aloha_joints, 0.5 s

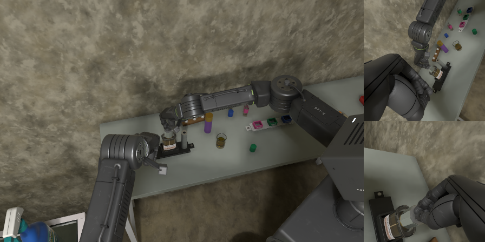R joints 87 17 -96 75 58 -59 58, 639 -11 1040, 0 0 -100, 98 19 0, 0, tips 12 35 104, 19 40 105, 6 40 104, -9 36 47, -18 35 43. L joints 132 62 -111 112 120 -61 -11, 454 186 1257, 1 0 -100, -54 84 -1, 0, tips 17 -37 67, 14 -40 105, 5 -37 63, -8 -34 56, -18 -33 50. Torso joints 816. Base. Camera 106 391 1902, 47 -42 -78, -66 -75 0
[2.298, 1.083, -1.941, 1.951, 2.088, -1.072, -0.186, 0.00, 0.017, -0.037, 0.067, 0.014, -0.040, 0.105, 0.005, -0.037, 0.063, -0.008, -0.034, 0.056, -0.018, -0.033, 0.050, 1.510, 0.295, -1.676, 1.302, 1.007, -1.031, 1.012, 0.00, 0.012, 0.035, 0.104, 0.019, 0.040, 0.105, 0.006, 0.040, 0.104, -0.009, 0.036, 0.047, -0.018, 0.035, 0.043, 0.816, 0.000, 0.000, 0.000]

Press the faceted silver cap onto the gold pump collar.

[2.291, 1.075, -1.941, 1.936, 2.093, -1.072, -0.195, 0.00, 0.017, -0.037, 0.067, 0.014, -0.041, 0.106, 0.005, -0.037, 0.064, -0.008, -0.034, 0.056, -0.018, -0.033, 0.050, 1.486, 0.282, -1.688, 1.273, 0.994, -1.010, 1.010, 0.00, 0.014, 0.050, 0.098, 0.017, 0.035, 0.102, 0.005, 0.035, 0.101, -0.009, 0.036, 0.047, -0.018, 0.035, 0.043, 0.815, 0.000, 0.000, 0.000]
